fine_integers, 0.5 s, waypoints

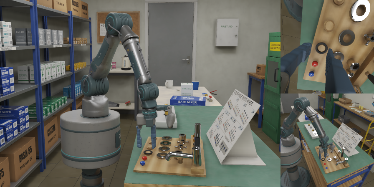R 366 -350 55, 8 -1 -100, 100 -5 8, 47. Base. Camera 395 -1672 528, -6 98 -17, 100 6 0
36557,-34963,5467,22309,21247,781,4684,0,0,0

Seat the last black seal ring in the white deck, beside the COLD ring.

36834,-34854,2475,22287,21208,817,4685,20,15,3
